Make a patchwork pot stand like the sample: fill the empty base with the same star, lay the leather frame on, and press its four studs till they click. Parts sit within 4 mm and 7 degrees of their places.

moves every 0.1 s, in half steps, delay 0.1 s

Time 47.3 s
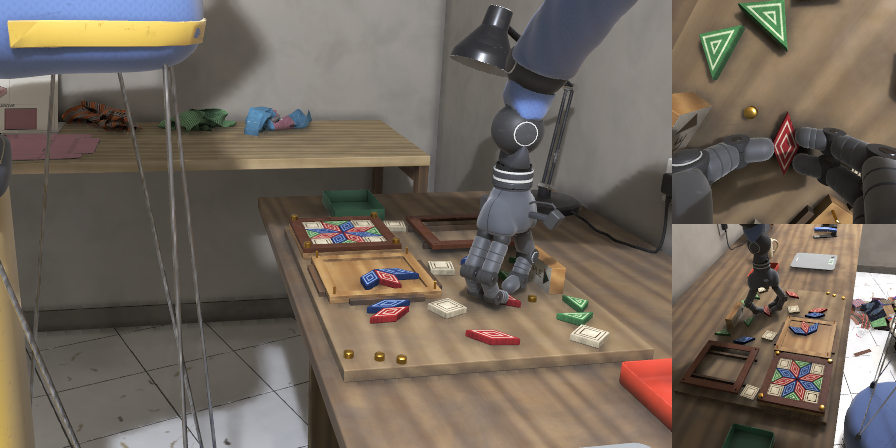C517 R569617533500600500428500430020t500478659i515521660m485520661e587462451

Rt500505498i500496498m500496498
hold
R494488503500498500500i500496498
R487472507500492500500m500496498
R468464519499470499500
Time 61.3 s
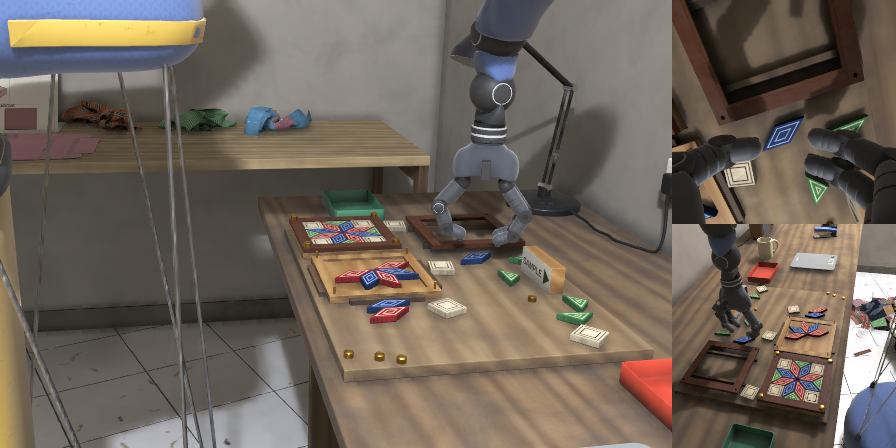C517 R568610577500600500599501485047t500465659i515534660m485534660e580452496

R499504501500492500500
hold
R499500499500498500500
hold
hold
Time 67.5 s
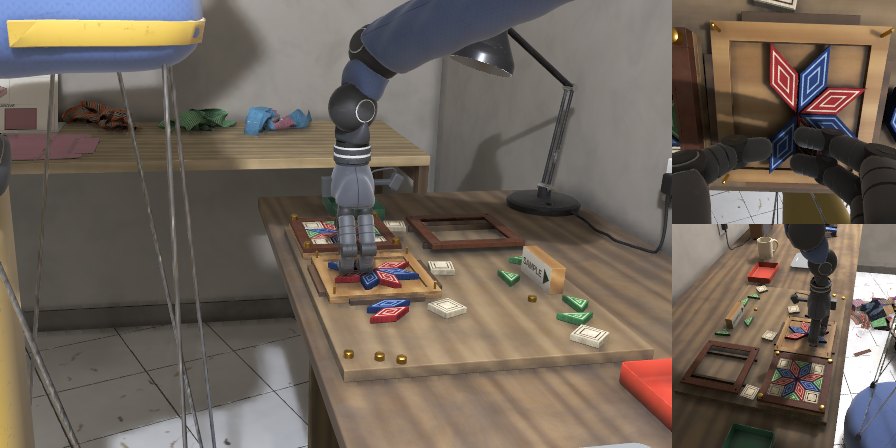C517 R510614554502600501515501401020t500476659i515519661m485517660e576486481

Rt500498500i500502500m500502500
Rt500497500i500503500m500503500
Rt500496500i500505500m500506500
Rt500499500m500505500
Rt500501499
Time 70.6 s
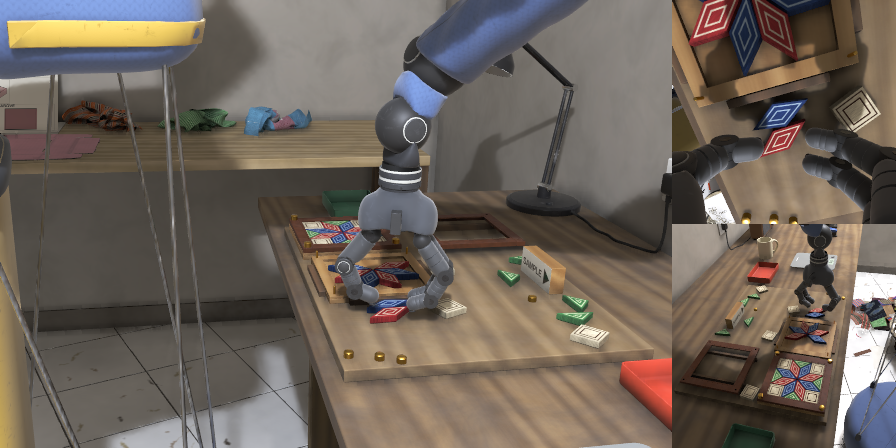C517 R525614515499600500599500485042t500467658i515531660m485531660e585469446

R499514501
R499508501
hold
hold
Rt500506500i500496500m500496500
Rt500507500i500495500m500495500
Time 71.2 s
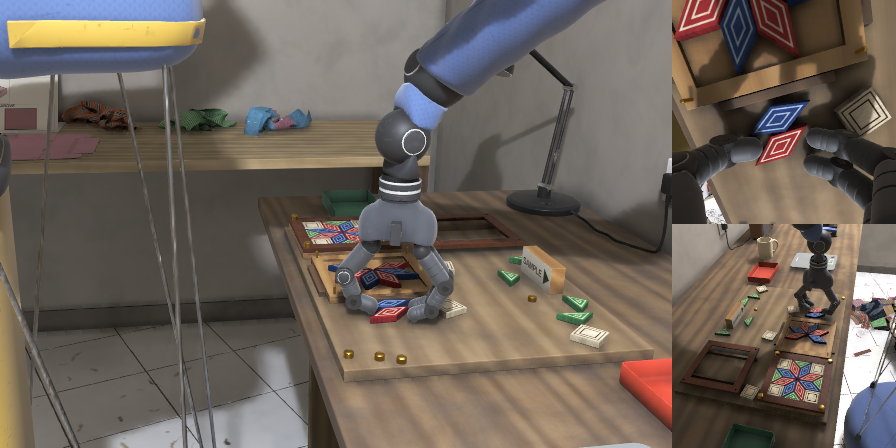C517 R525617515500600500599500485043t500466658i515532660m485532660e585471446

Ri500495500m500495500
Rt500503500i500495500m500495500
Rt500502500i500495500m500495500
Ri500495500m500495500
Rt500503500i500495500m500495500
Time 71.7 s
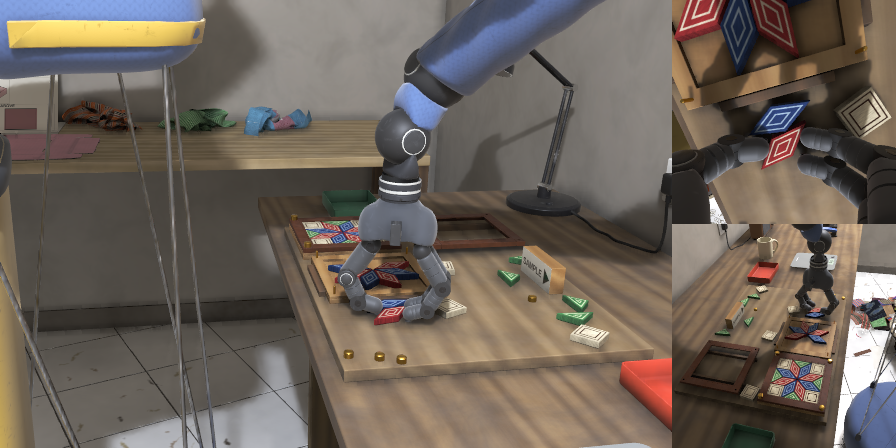C517 R525617515500600500599500485029t500473659i515525660m485525660e585471446

Rt500503500i500495500m500495500
Rt500504500i500495500m500495500
Rt500504500i500501500m500495500
Rt500500499i500499499m500499499
Rt500502498i500498499m500498498
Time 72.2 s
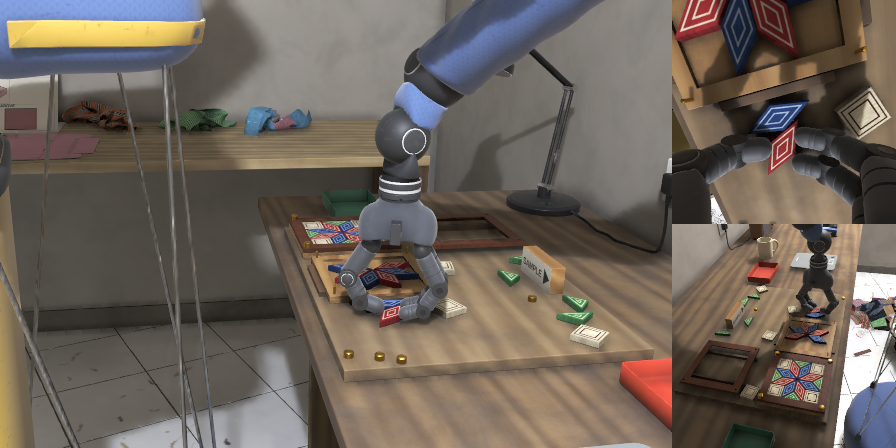C517 R525617515500600500599500485021t500476659i515520660m485520661e585471446

Rt500504497i500496498m500496497
hold
R497494500t500505498i500496499m500495498
R496478501
R496460507500506500500
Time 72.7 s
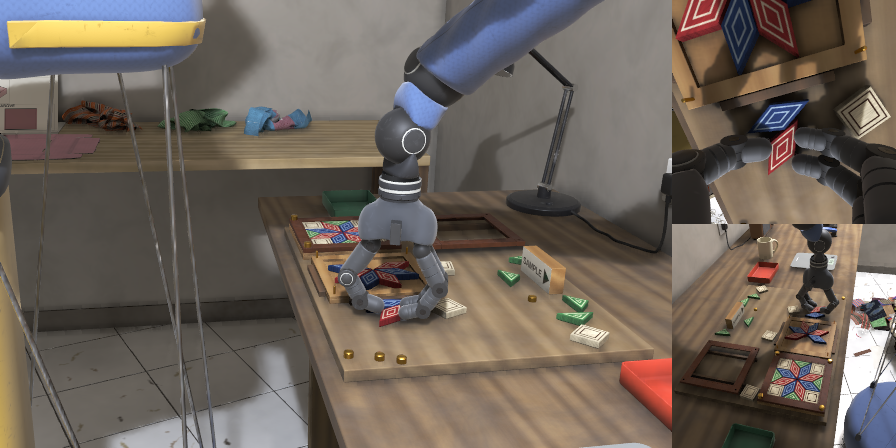C517 R525617514500600500599500485021t500476659i515520660m485519660e585471446

R492454528499534499500
R486456551499564499500
R485468564499578499500
R484480565499582499500e495514551
R482488564499584499500e493520550
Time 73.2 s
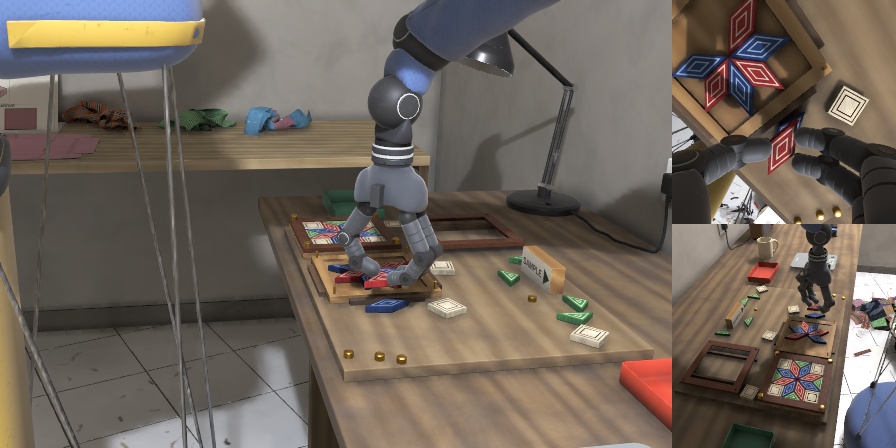C517 R522607525500600500581500441021t500476659i515519660m485519660e585469453

R481492568501586499500e490526547
R481496568501588499500
R481496568499590499500
R479500569499590499500
R479504572500592497500
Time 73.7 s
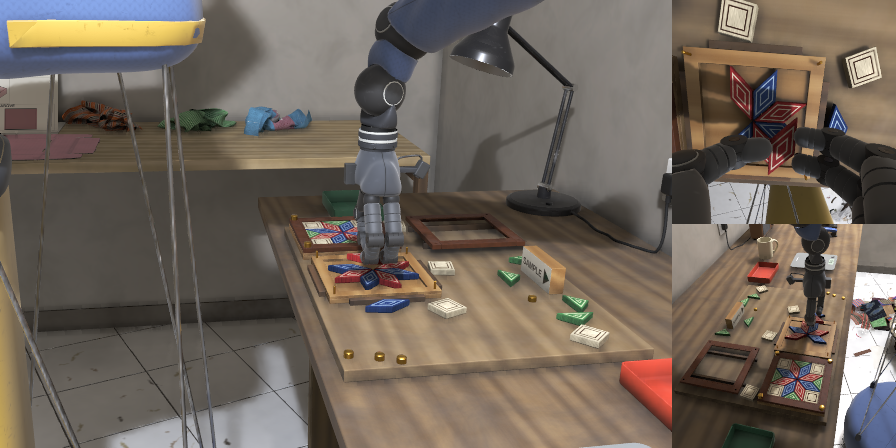C517 R518606543500600500511500401021t500476659i515519660m485519660e582476467

R481508568501588499500
R483510560501574499500e482528541
R488510544501556499500e489502543
R492510526500534500500e496484535
R494508514500518500500e500488517
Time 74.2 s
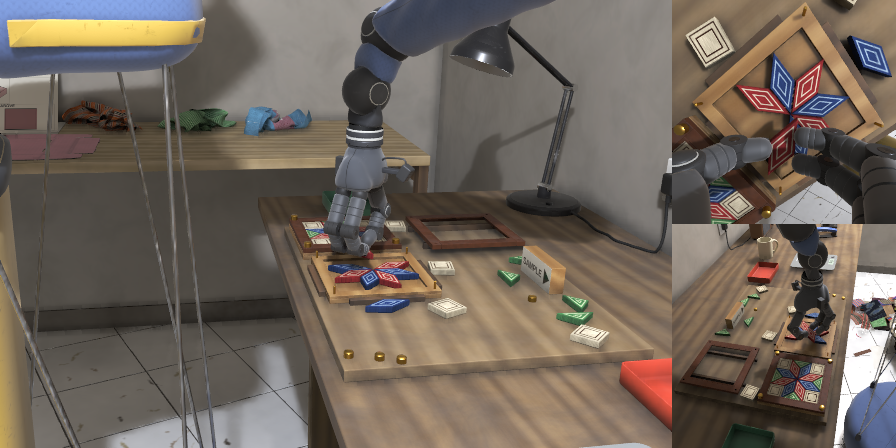C517 R514608559500600500446500416021t500476659i515519660m485519660e578484481

R496504507500508500500
R497502503500504500500
R497500503
R497500503501502499500
hold
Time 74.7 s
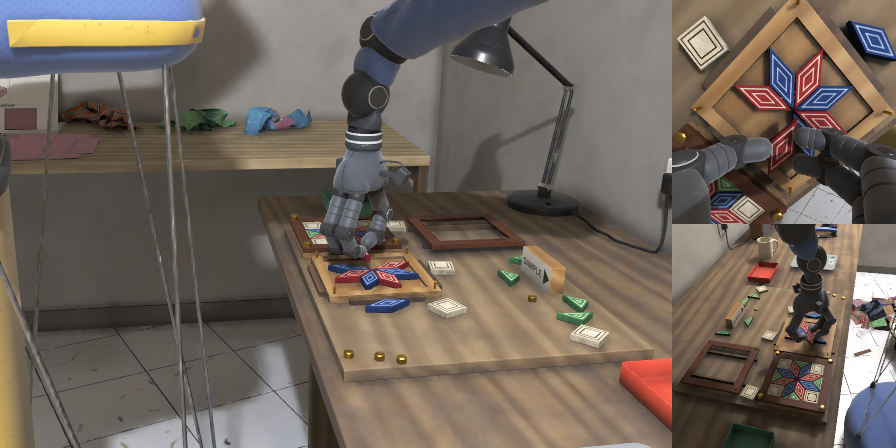C517 R514610560500600500440500420021t500476659i515519660m485519660e577482484

hold
hold
R500510500500496500500
R501520501503492500500
R501518501
R501508499
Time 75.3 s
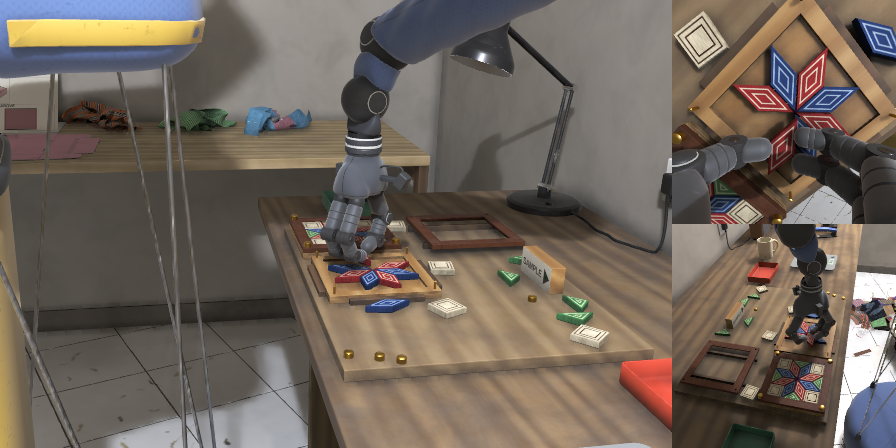C517 R514612560500600501442501419021t500476659i515519660m485519660e577484483

R500504500
R499504501
hold
hold
Rt500504498i500497499m500496499
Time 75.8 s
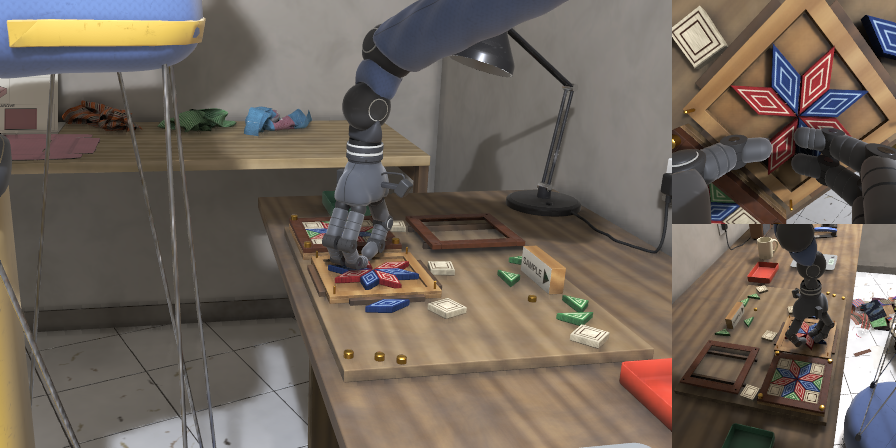C517 R514614560500600501442501418021t500476659i515519660m485519660e577485482

Rt500501500i500499500m500499500
Rt500499500i500501500m500501500
Rt500498500i500502500m500503500
Rt500497500i500504500m500504500
Rt500498500
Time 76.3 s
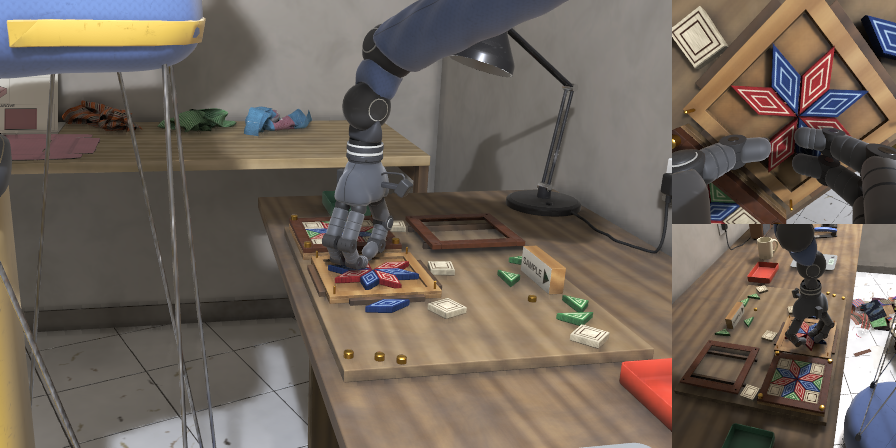C517 R514614560500600501442501418025t500474659i515521660m485521660e577485482

hold
hold
R499496499500498500500i500501500
R500484489500488500500m500501500
R504472476500472500500i500501500m500502500
R511474452500446500500t500501500m500501500
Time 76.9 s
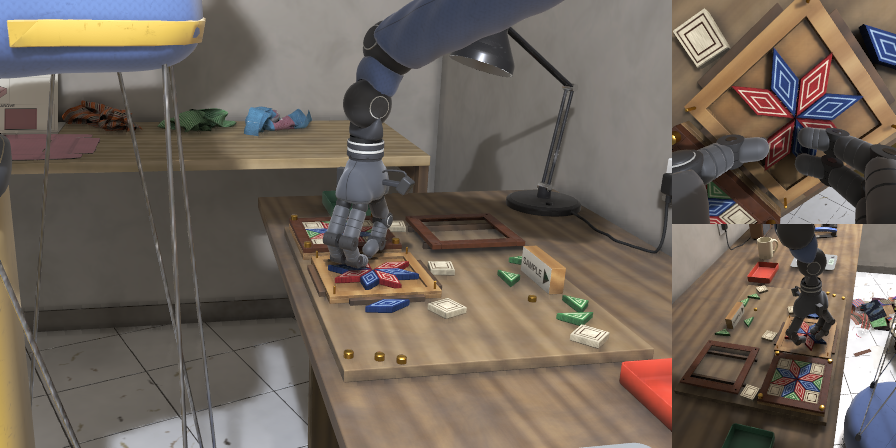C517 R515612558500600502448501415028t500473659i515523660m485523660e577484481

R515484431500422500500e524452453
R519492421499412499500
R518496422497410500500t500501500
R519498423497412500500
R518500425499414501500e515460445
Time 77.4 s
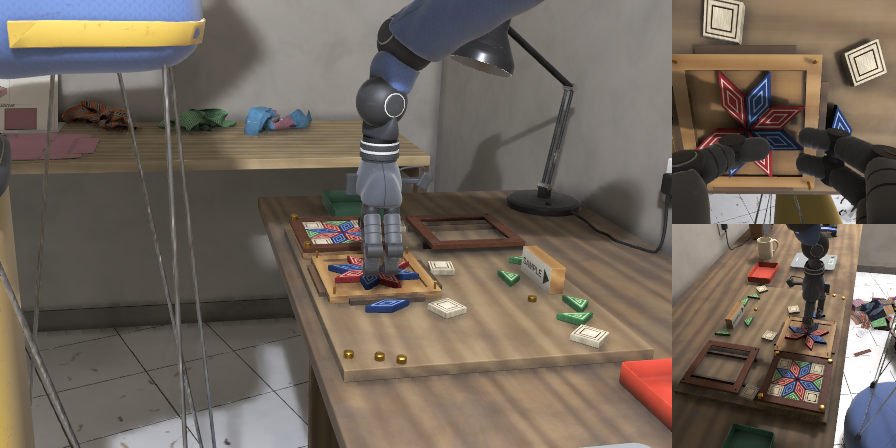C517 R520609539500600501521501402027t500474659i515524660m485524660e583472470

R514502432499422501500e512468448
R514502443500434500500e505504426
R508504460500454500500e499522432
R504504476500474500500e498512462
R501502490499486499500e501502484
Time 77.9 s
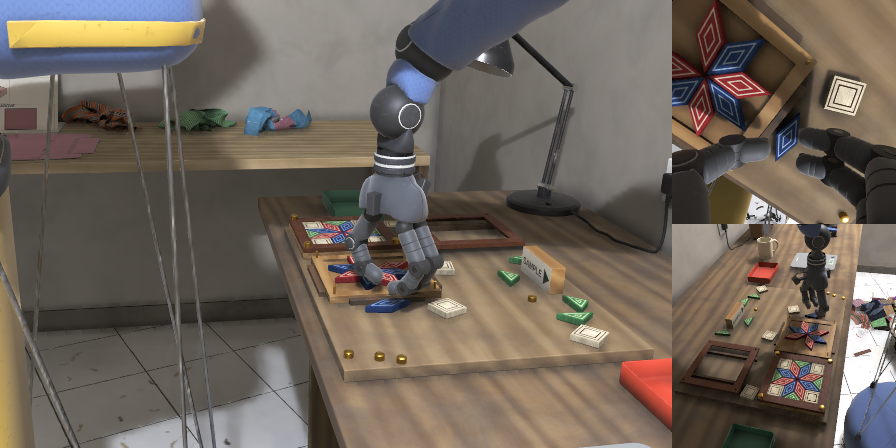C517 R524611524500600501572501431027t500474659i515524660m485524660e585469454

R500500497499492499500
R499500499
R499500499500498500500
R499498499
hold
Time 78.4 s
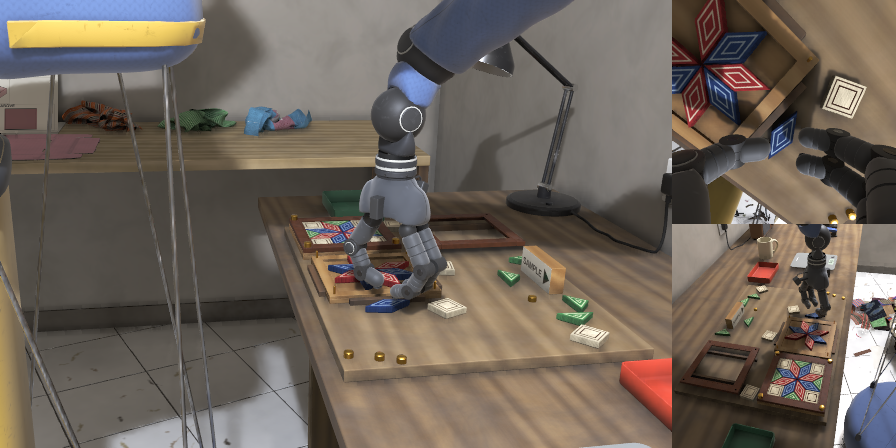C517 R524611522500600500576500435027t500474659i515524660m485524660e585469452

hold
hold
R496514504500506500500t500499500i500502500m500502500
R494528503500510500500
R494528503i500501500m500501500
R497520503
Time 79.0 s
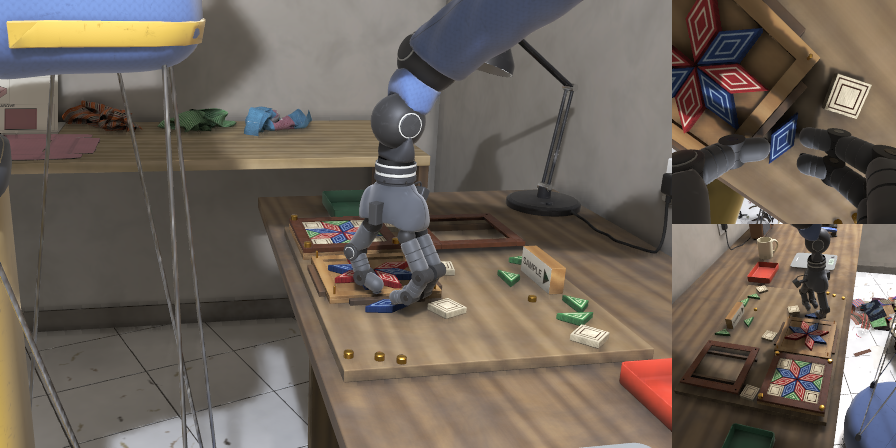C517 R524614522500600500574500432029t500474659i515525660m485525660e585472452

hold
hold
Rt500504501i500496500m500496500
Rt500505501i500495500m500495500
Ri500495500m500495500
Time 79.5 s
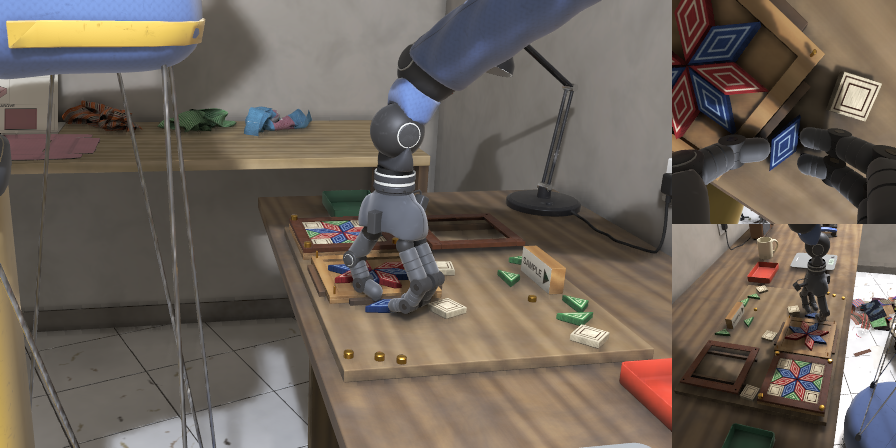C517 R524617523500600501573501432027t500475658i515525660m485525660e584474452

R499502499t500503500i500495500m500495500
Rt500498500i500500499m500495500
Rm500495500
Rt500500499i500498499m500499499
Rt500503499i500496499m500499498
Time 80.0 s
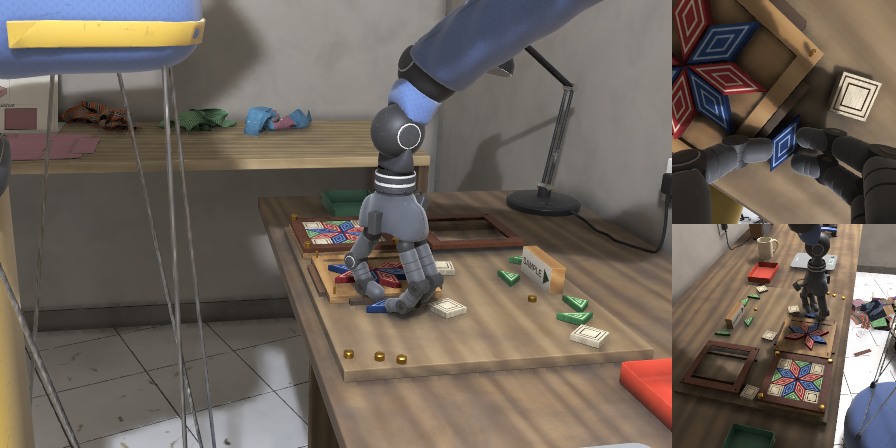C517 R524617523500600501573501432020t500477658i515522660m485518661e584474451

Rt500505499i500495499m500498498
hold
R497496503499502499500i500494498
R497480506499508499500
R496464513499518499500
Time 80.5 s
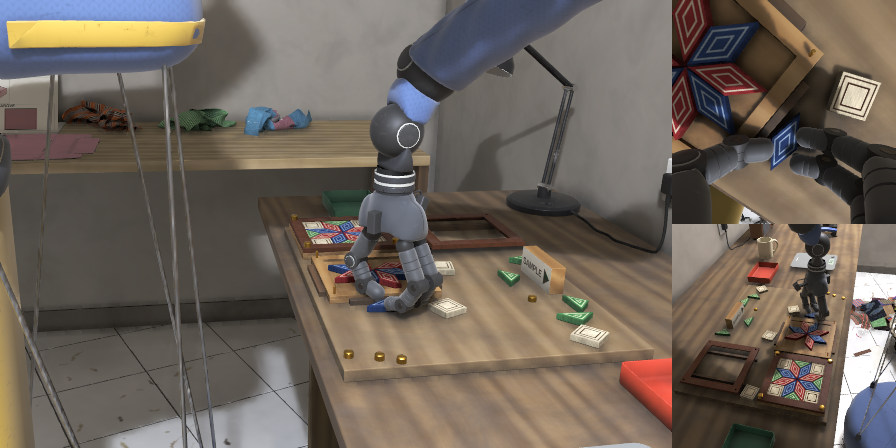C517 R524617523500600500572500431019t500478659i515521660m485517659e584474452

R496462530499546499500e499506501
R495470545500572500500e493522507
R493480552500586500500e492522526
R493486555499588499500
R496490558499590499500
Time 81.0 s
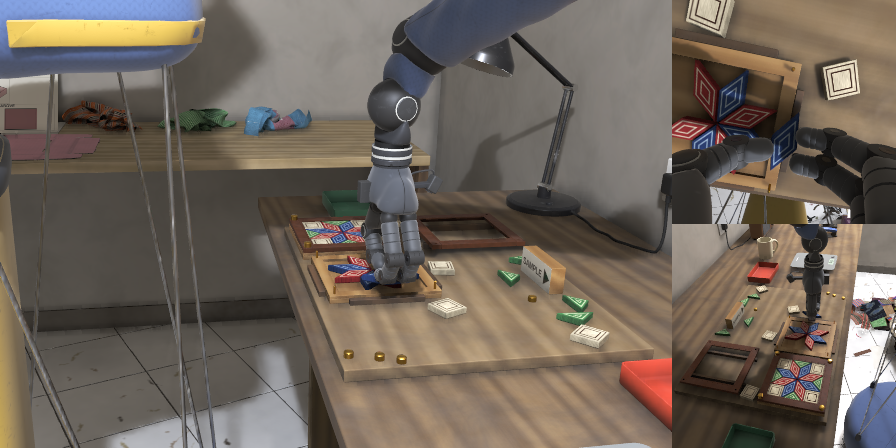C517 R523609533500600500523500403019t500478659i515521660m485517659e584476456

R495492559500592500500
R493494558500594500500
R495496557499594499500
R493498558499594499500e485528541
R493498561500596497500
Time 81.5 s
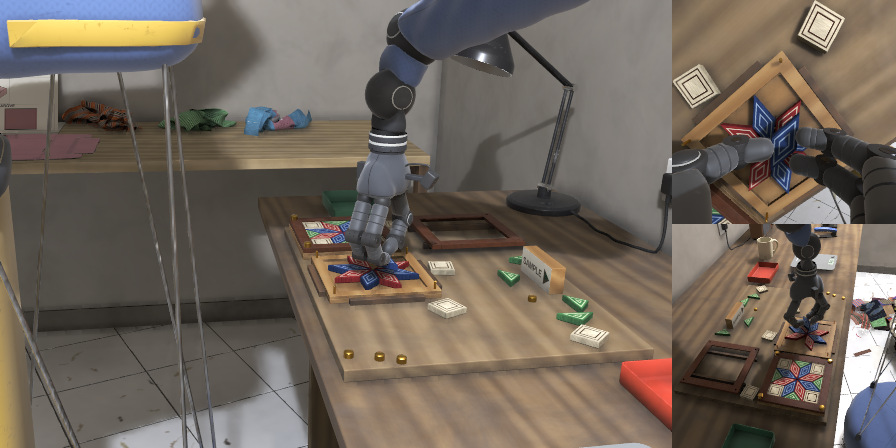C517 R522608549499600499439499421019t500478659i515521660m485517659e580484465

R492500557501590499500e489510543
R493504547501576499500e498476554
R497504537500556497500e499476544
R497506523500534500500e496498518
R497504509500518500500
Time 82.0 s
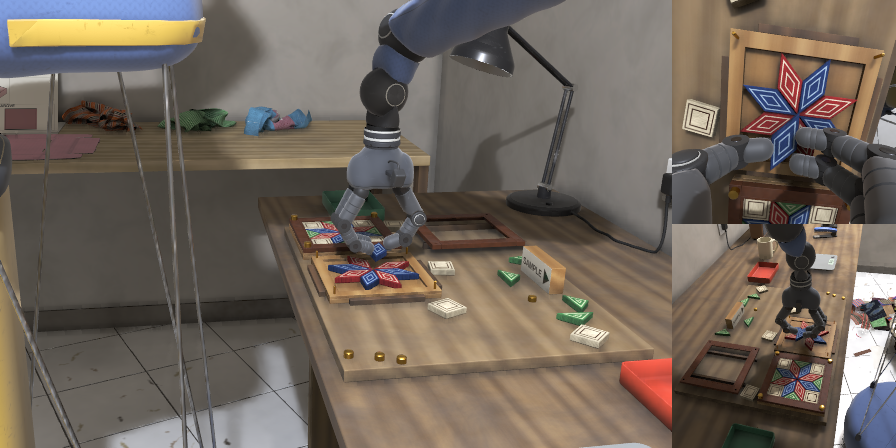C517 R521609561500600500402500478019t500478659i515521660m485517659e578484479

R499502504500510500500
R499500504500506500500
R496500504
R496500504501502499500
Rt500505497m500499500
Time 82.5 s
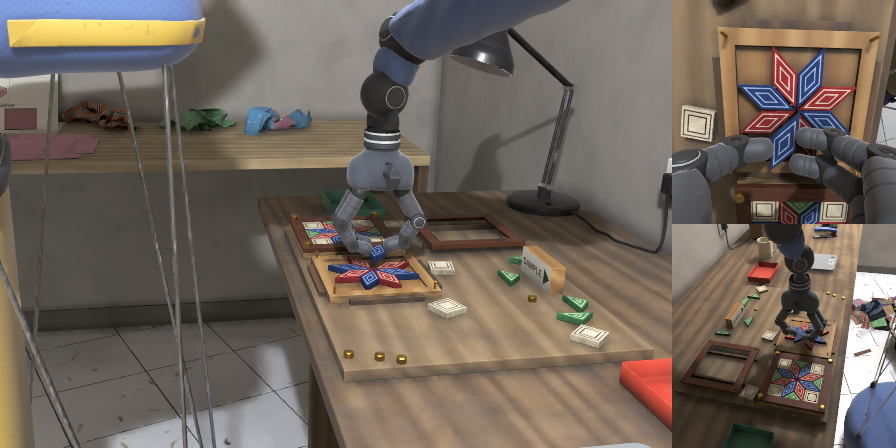C517 R521610562500600500401500486019t500478659i515521660m485517659e577485480

R497498500500500500500
hold
Rt500503498i500495498m500500501
R499502504499498499500
R500510508497494497500
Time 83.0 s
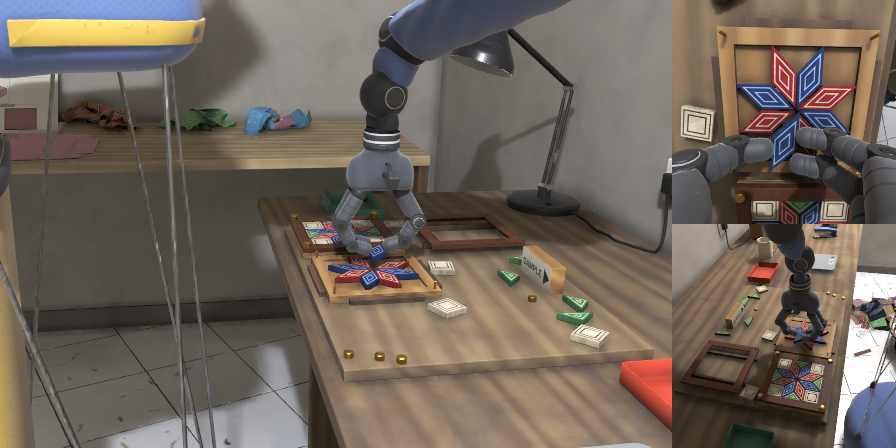C517 R521610562500600500401500486019t500478658i515521661m485517660e577485479

R499514507497494497500i500496498m500499499
R497512503t500502499
R499506499m500500499
R497502497
R497502497t500503498i500495498m500499499
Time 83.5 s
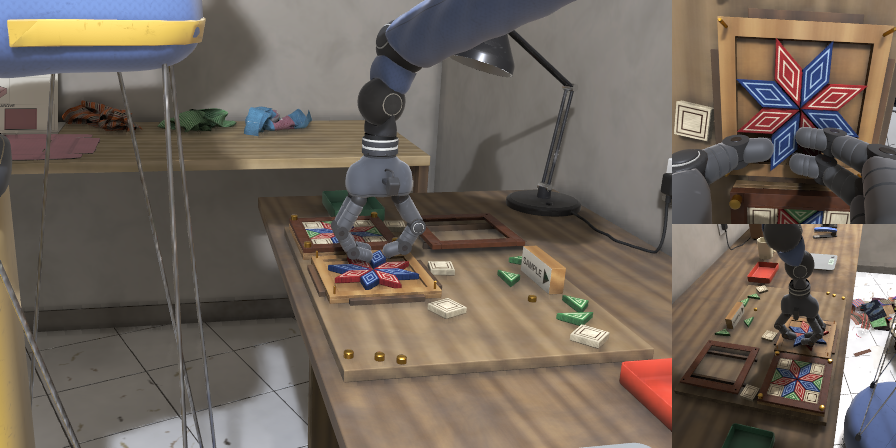C517 R522613563501600498401501483019t500478658i515521660m485517660e576487482

R497504500t500502499i500497499
Ri500496498m500501500
Rt500503499m500499500
Rt500502499
hold
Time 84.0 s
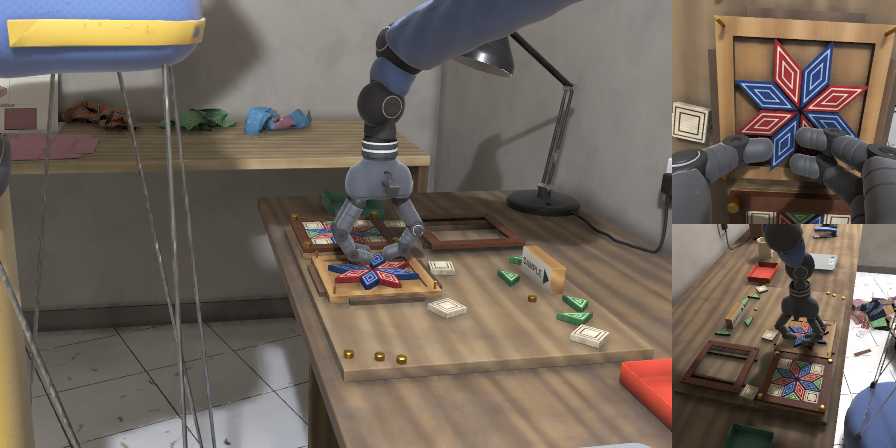C517 R521614563501600499401501483019t500478658i515521660m485517660e576487482

Rm500501500
Rt500501499i500498499m500501500
Rt500501500i500500501m500500499
Rt500498500i500502500m500501500
Rt500497500i500503500m500503500
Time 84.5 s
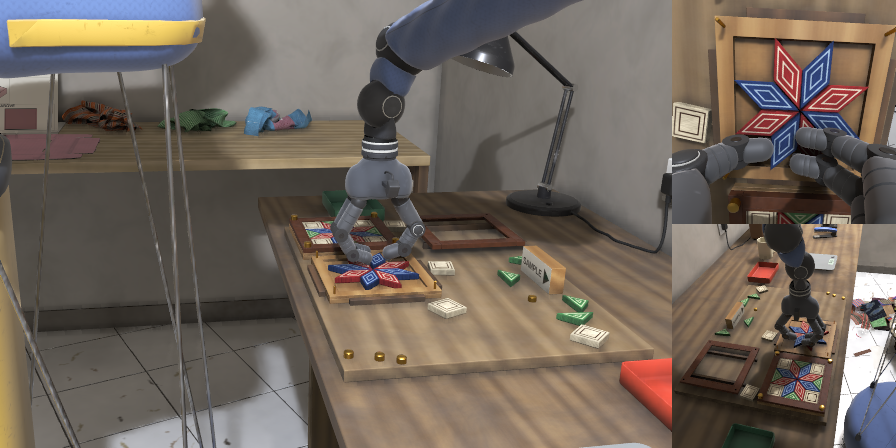C517 R521614563501600499401501483019t500478658i515521661m485517659e576487482

Ri500502499m500505500
Rt500499500m500504501
R506492494500494500500m500503501
R520478486500486500500
R544474470500472500500i500499500m500501500
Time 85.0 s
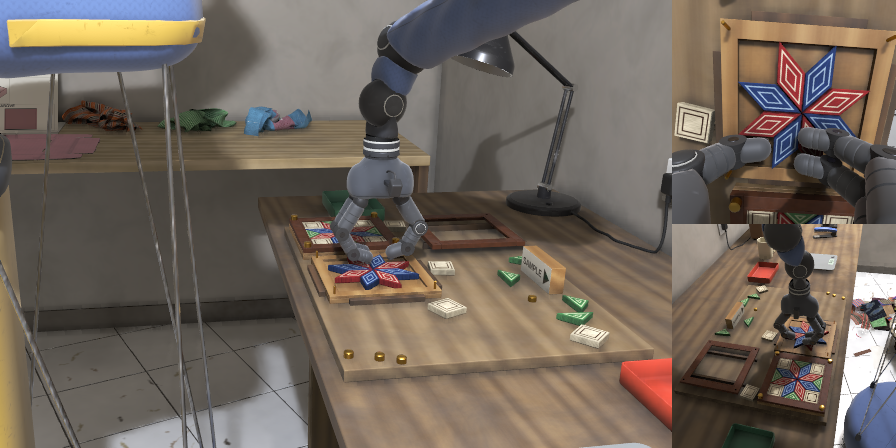C517 R523613562501600499402501480025t500475658i515524660m485522660e576487481

R575480450500454500500
R597488436501442501500e532444411
R603492430500436503500e529442408
R604494431500434503500e522446412
R604496431501434501500e516450415
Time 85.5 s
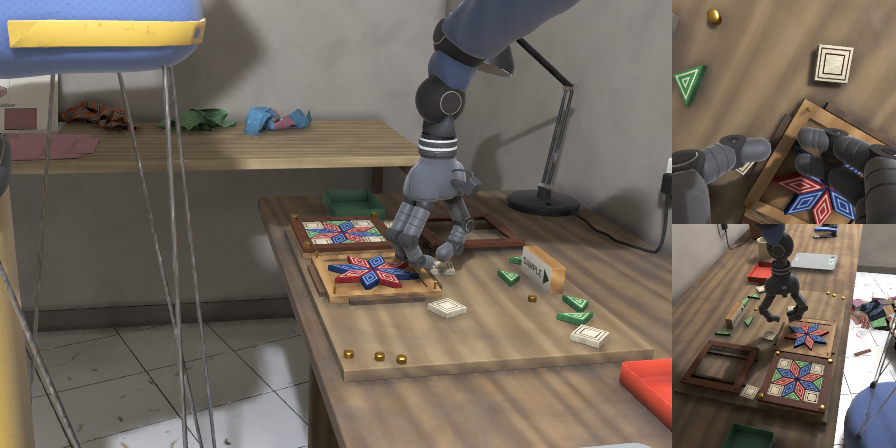C517 R546609546501600499423500436025t500475658i515523660m485523660e584474463

R604498431500436500500e513450418
R604498431500436500500e509452428
R603498433500436500500
R603500430500436500500
R593502437500442500500e498482442
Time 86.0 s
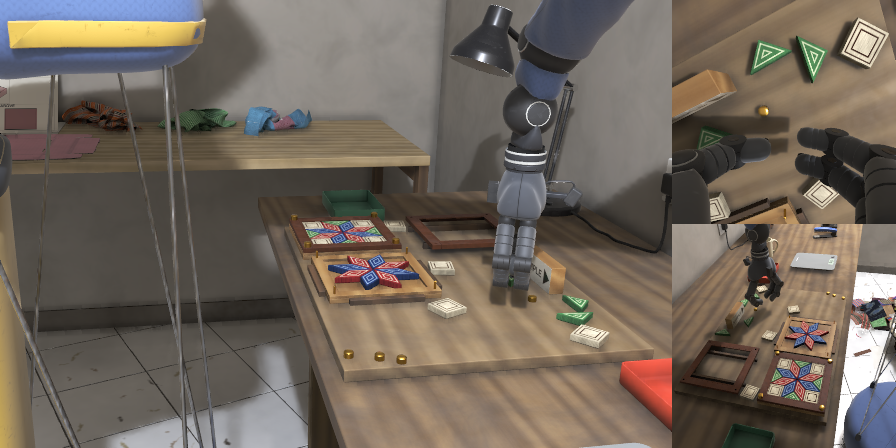C517 R575610527501600500474500403025t500475658i515523660m485523660e587460443

R582502448500450500500e495500445
R556504460500462500500e495506462
R531502477500478500500
R514498491499490499500
R507500496499494499500
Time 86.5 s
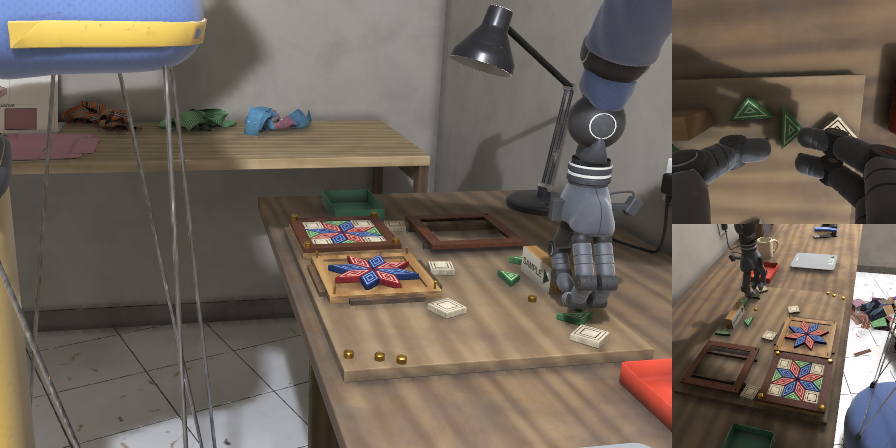C517 R592611516500600500510500400025t500475658i515523660m485523660e586457431

R506500497
hold
R499498499500498500500
hold
hold
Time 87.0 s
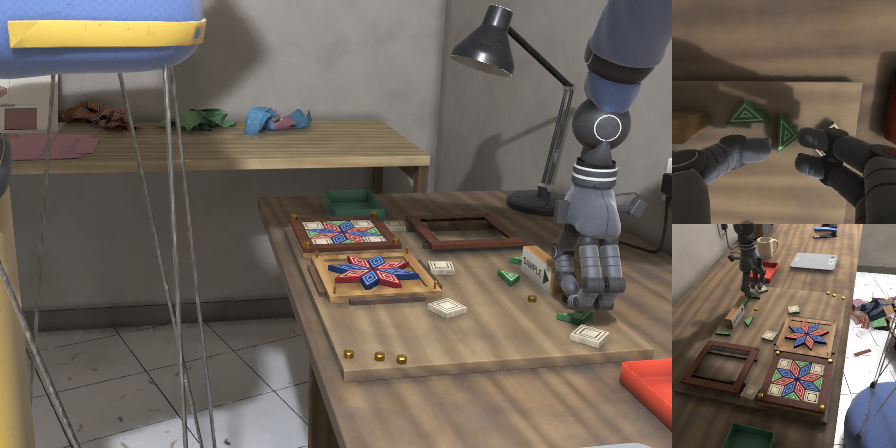C517 R593611515500600500513500401025t500475658i515523660m485523660e586457431

hold
R501512499t500501500i500499500m500499500
R503526497t500503499i500498499m500498499
R501528499t500501500i500499500m500499500
R500518500t500502499i500498499m500498499
R499508501t500499500i500501500m500501500
